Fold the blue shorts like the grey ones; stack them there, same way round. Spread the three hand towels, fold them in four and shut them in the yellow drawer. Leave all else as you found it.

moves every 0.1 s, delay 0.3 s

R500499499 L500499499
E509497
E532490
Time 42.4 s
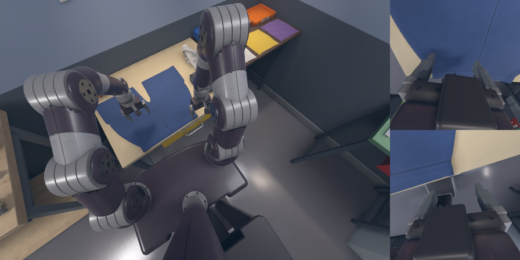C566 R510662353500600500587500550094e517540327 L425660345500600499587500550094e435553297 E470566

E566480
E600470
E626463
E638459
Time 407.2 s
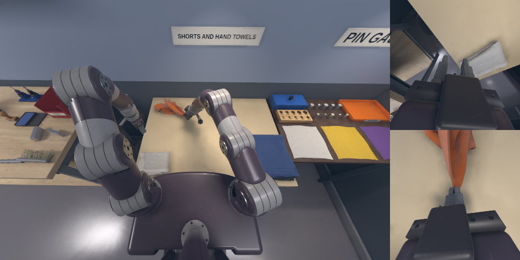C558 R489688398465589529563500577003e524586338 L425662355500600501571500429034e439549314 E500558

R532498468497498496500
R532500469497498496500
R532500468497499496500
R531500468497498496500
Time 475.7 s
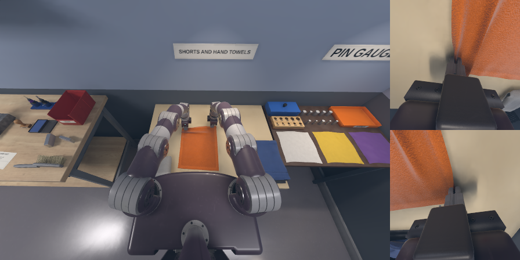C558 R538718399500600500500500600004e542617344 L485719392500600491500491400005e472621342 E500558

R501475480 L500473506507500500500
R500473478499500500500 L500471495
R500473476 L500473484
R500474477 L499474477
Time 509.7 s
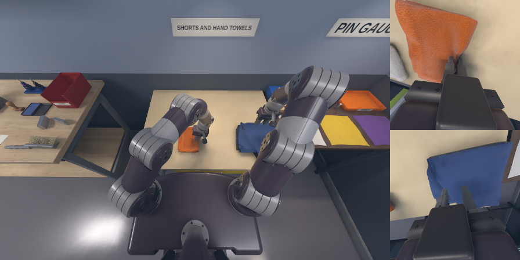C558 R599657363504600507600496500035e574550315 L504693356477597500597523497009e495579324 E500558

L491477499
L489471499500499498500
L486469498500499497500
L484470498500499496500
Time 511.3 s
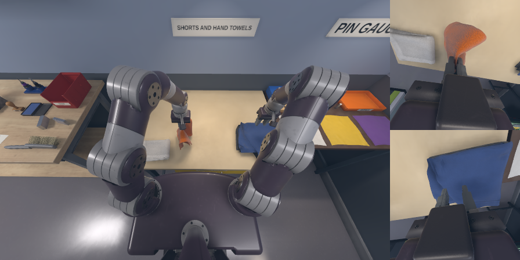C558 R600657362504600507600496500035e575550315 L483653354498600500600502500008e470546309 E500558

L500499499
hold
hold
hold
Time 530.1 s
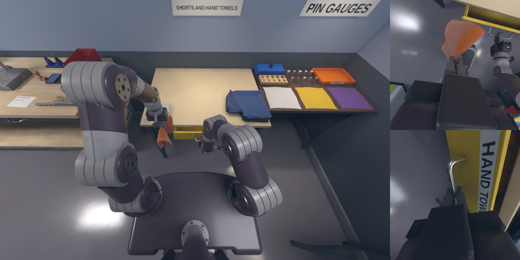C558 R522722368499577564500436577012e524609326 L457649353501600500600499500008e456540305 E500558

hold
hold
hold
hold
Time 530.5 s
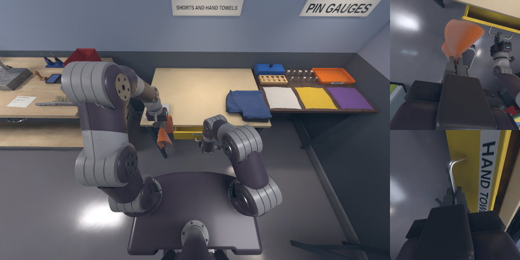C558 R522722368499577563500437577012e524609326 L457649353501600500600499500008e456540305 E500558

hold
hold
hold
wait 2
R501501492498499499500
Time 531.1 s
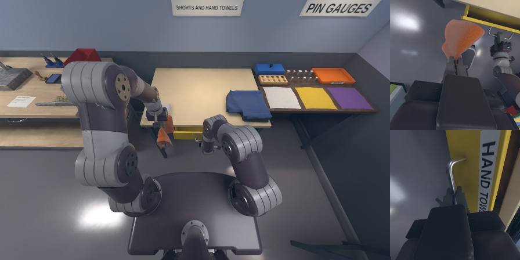C558 R522722368499577563500437577012e524609326 L457649353501600500600499500008e456540305 E500558

R501501487497499499500
R501502480495499499500
R502502474493499499500
R502503471492499499500
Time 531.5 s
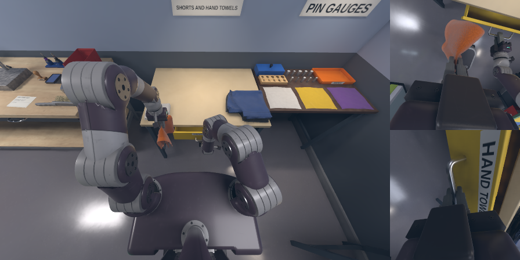C558 R522722368499578563500437578012e524609325 L457649353501600500600499500008e456540305 E500558

R502503469492499499500
R503503470492499498500
R503503471492499498500
R503503470492499498500
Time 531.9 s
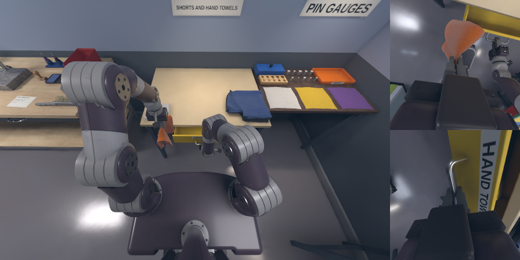C558 R522723359499582557500443582012e523606324 L457649353501600500600499500008e456540304 E500558

R503504470492499498500
R503504470492500498500
R503503469491500498500
R503503469491500499500
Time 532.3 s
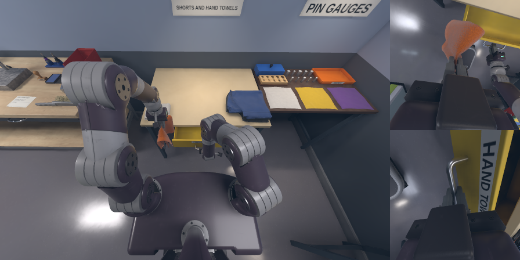C558 R522723350499586550500450586012e521604322 L457649353501600500600499500008e456540305 E500558

R503503470491500499500
R503502473492500499500
R504502476493500499500
R504502482
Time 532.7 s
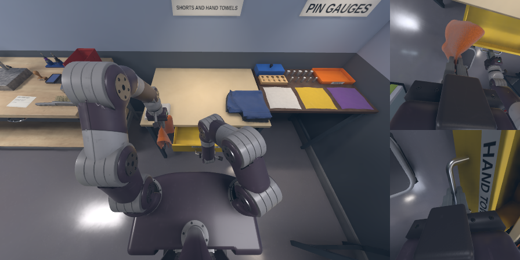C558 R522723340499591542500458591012e519601320 L457649353501600500600499500008e456540305 E500558

hold
hold
hold
hold
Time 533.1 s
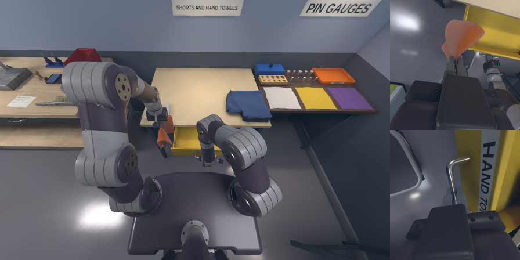C558 R522723334500593537500463593012e518600319 L457649353501600500600499500008e456540305 E500558

hold
hold
hold
R504502492
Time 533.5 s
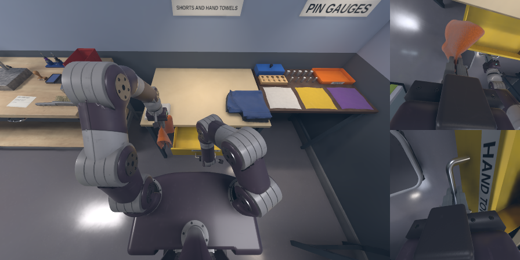C558 R522723334500593537500463593012e517600319 L457649353501600500600499500008e456540305 E500558

R504502490
R504502488
R504502487
R504502487498500499500
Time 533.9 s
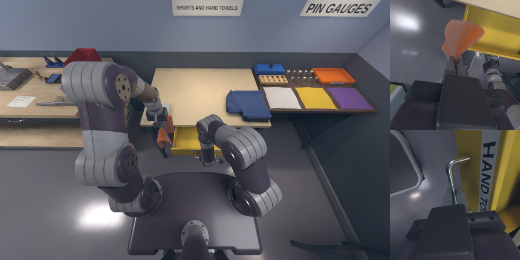C558 R522723333500593537500463593012e517600319 L457649353501600500600499500008e456540305 E500558

R505502487
R505503488
R505503487497499499500
R505503487
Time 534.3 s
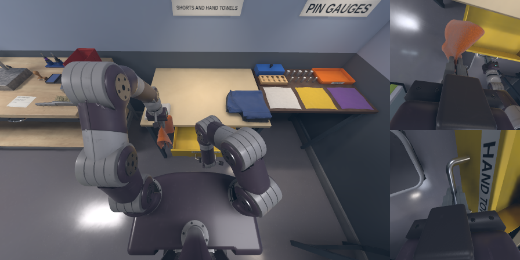C558 R522723331500593537500463593012e516600318 L457649353501600500600499500008e456540305 E500558

R505503487
R506503487
R506503486
R506503486
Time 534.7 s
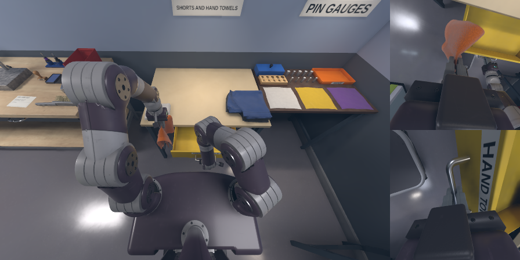C558 R522723329500593536500464593012e516600317 L457649353501600500600499500008e456540305 E500558

R506503487
R506504487
R506504486
R507504486497499499500
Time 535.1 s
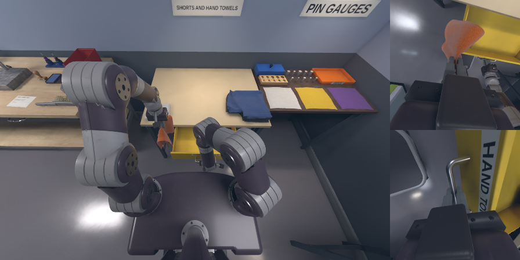C558 R522723326499593536500464593012e515601315 L457649353501600500600499500008e457540305 E500558

R507504487
R507504487
R507504486497500498500
R507504486
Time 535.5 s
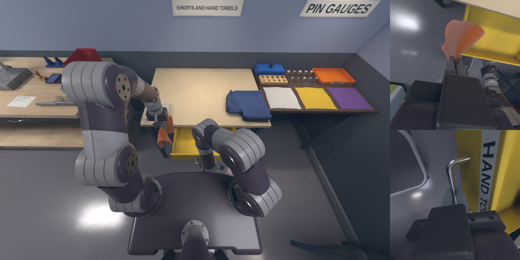C558 R522723324499593536500464593012e514601314 L458649353501600500600499500008e457540305 E500558

R507504486
R508505486497499498500
R508505486
R508505486
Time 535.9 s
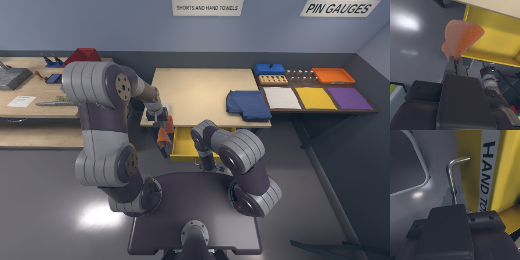C558 R522723321499594535500465594012e513601313 L458649353501600500600499500008e457540305 E500558

R508505486
R508505486
R509505486
R509505488
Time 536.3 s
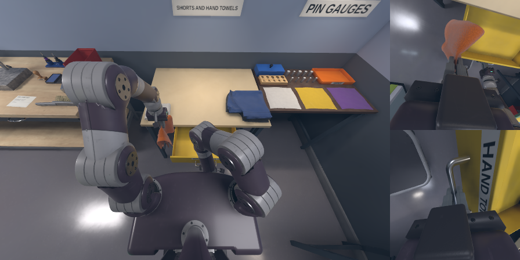C558 R522723319499594535500465594012e512601312 L458649353501600500600499500008e457540305 E500558

hold
hold
hold
hold
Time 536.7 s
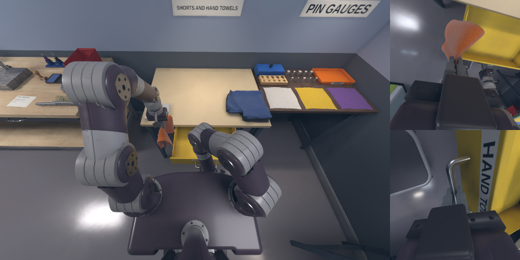C558 R522723317499594535500465594012e511602310 L458649353501600500600499500008e457540305 E500558

hold
hold
hold
R501499499500500500500
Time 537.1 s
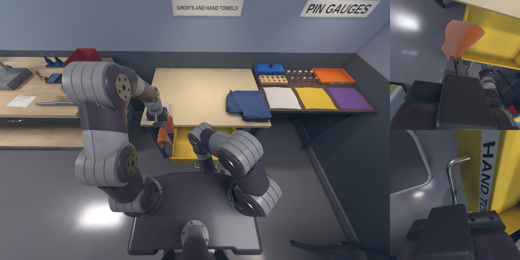C558 R522723317499594535500465594012e511602310 L458649353501600500600499500008e457540305 E500558

hold
hold
hold
R500499499
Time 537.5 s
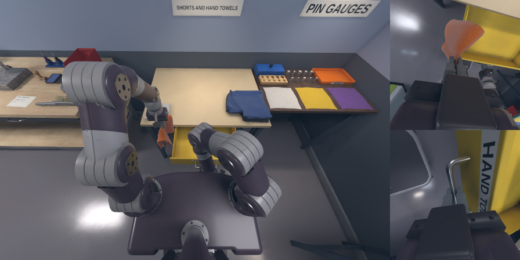C558 R522723317499594535500465594012e510602310 L458649353501600500600499500008e457540305 E500558

hold
hold
hold
hold
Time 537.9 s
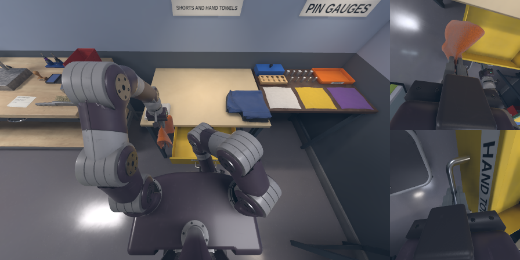C558 R521723317499594535500465594012e509602310 L457649353501600500600499500008e456540305 E500558

hold
hold
hold
hold
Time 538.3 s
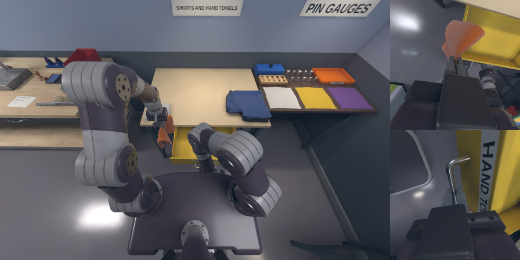C558 R521723317499594535500465594012e509602310 L457649353501600500600499500008e456540305 E500558

R500499499500500500520
hold
hold
hold
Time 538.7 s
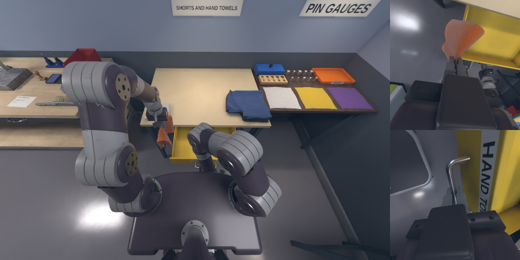C558 R521723317499594535500465594015e509602310 L457649353501600500600499500008e456540305 E500558

L501499499
hold
hold
hold
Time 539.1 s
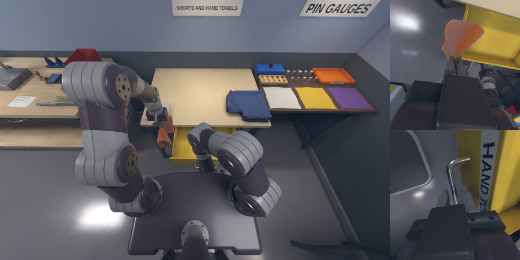C558 R521723317499594534500466594032e509601310 L457649353501600500600499500008e456540305 E500558

hold
hold
hold
hold
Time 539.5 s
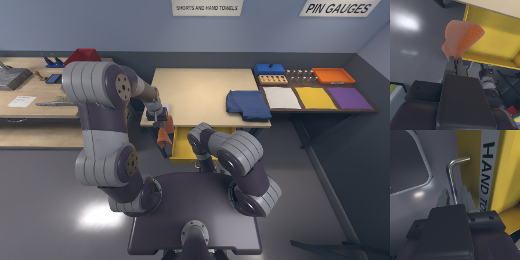C558 R521723317499594534500466594032e509601310 L457649353501600500600499500008e456540305 E500558

hold
hold
hold
hold
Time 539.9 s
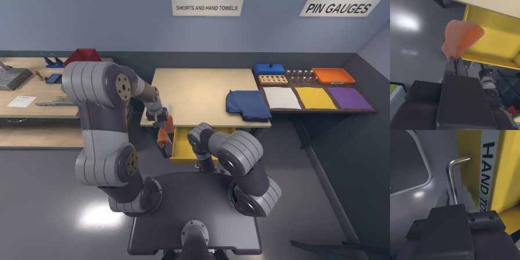C558 R521723317499594534500466594032e509601310 L457649353501600500600499500008e456540305 E500558

hold
hold
hold
hold
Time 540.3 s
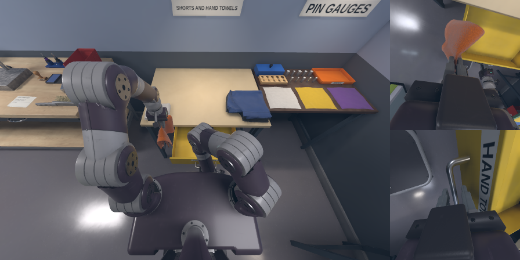C558 R521723317499594534500466594032e509601310 L457649353501600500600499500008e456540305 E500558

hold
hold
hold
hold
hold
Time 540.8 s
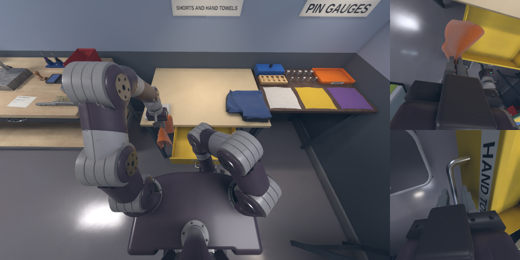C558 R521723317499594534500466594032e509601310 L457649353501600500600499500008e456540305 E500558

hold
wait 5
R505495494494499498500
R509490490489499497500
R510481491487500498500
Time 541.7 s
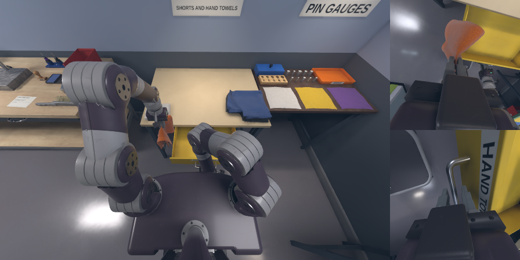C558 R521723317499594534500466594032e509601310 L457649353501600500600499500008e456540305 E500558

R511473493486502500503
R523470495486504500500
R536471497487507500500
R543478498491509501500
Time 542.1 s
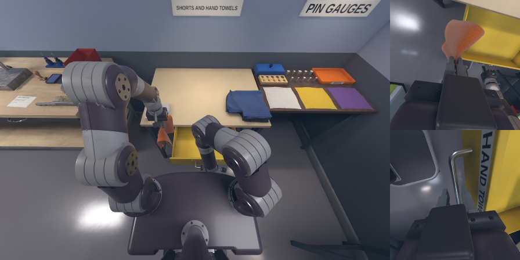C558 R524717314501598520499480598032e513595313 L457649353501600500600499500008e456540305 E500558

R545483499495509500500
R547487500497509500500
R547489500497510499500
R548491500497510499500
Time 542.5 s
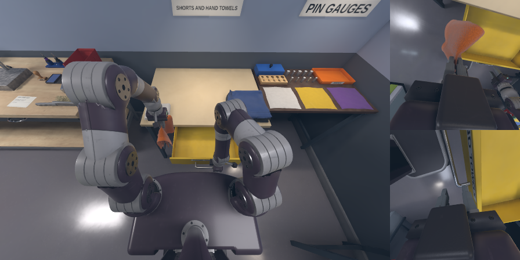C558 R538706313500600504510496599035e532581321 L457649353501600500600499500008e456540305 E500558

R548492501498510499500
R548492502498509499500
R548493501498509499500
R548493501499510499500
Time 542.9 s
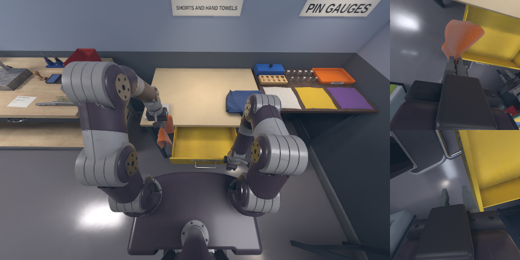C558 R557702313500600500523500597035e556576322 L457649353501600500600499500008e456540305 E500558

R547493502499510499500
R547493502500510499500
R546495502500510499500
R547495502500511499500
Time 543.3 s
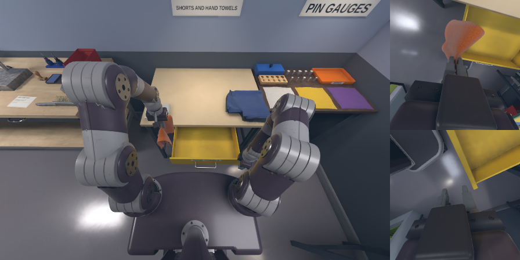C558 R577699314500600498536502593035e575573317 L457649353501600500600499500008e456540305 E500558

R545496501500510499500
R538497501500508499500
R528498500500506499500
R515499499500504499500
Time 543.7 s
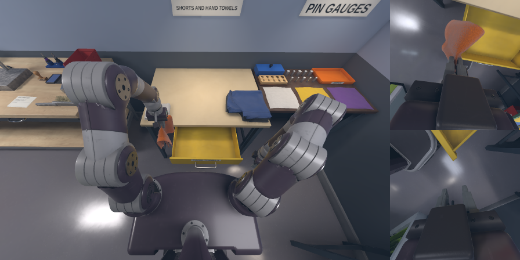C558 R597697315499600497549503587035e591570313 L457649353501600500600499500008e456540305 E500558

hold
hold
hold
hold
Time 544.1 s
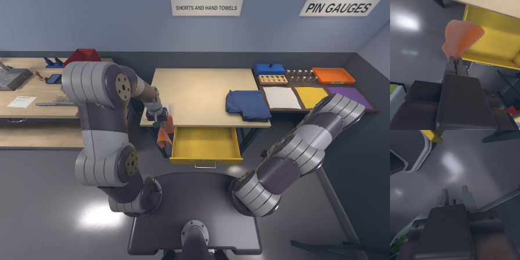C558 R606696315499600498556502583035e601569312 L457649353500600500600500500008e455540305 E500558

hold
hold
hold
hold
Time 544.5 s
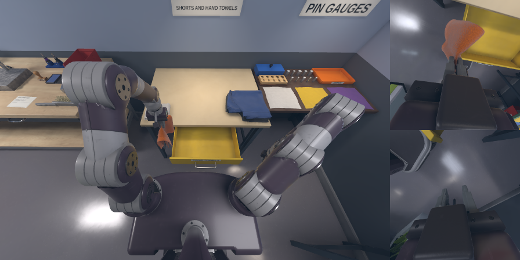C558 R606696315500600498556502583035e602569312 L457649353500600500600500500008e456540305 E500558

hold
hold
hold
hold
